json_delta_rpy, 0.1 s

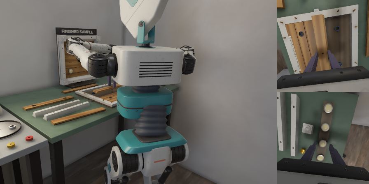R 578 -307 62, 1 0 -100, -86 -51 0, 56. L 493 61 76, 0 0 -100, 86 50 0, 41. Base. Camera -865 412 476, 88 -36 -30, -37 -93 6

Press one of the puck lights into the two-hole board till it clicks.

{"left": {"grip": 0.25}}
